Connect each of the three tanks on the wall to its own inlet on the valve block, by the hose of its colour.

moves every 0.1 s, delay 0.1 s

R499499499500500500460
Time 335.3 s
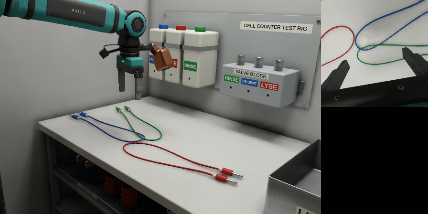C517 R477571505500600500446500584110

R499500503501497498460
R498502510503491496460
R497504517506486493460
R496506523507482492472
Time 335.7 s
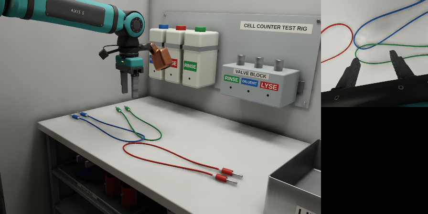C517 R476572507502600501442500582051

R496506526509480491500
R495507527509479491500
R495507527510478491500
R494506527511478491500
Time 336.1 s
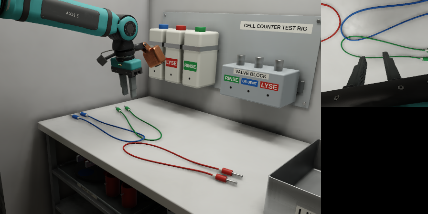C517 R475574516511598513424500565033

R494506527512478492500
R494506528512478493500
R494506528512479494500
R493506528512479495500
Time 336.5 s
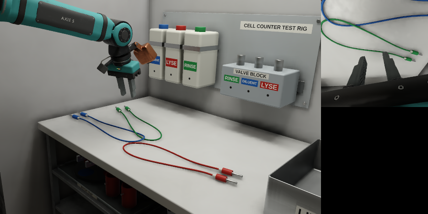C517 R474576524514595527412500547033

R492506528513479496500
R492505528513478496500
R492505528514478497500
R492506528514478498500
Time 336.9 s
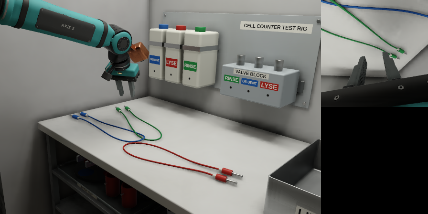C517 R471579533511590542403500524033

R491506527514478499500
R491505527514478499500
R491504527514479500500
R491505527514479501500
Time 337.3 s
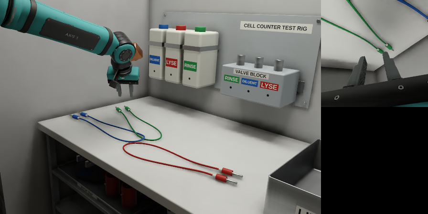C517 R468581544498582558400500497033

R490505527514478502500
R489505526513478502500
R489507526513479503500
R489509525512480504500
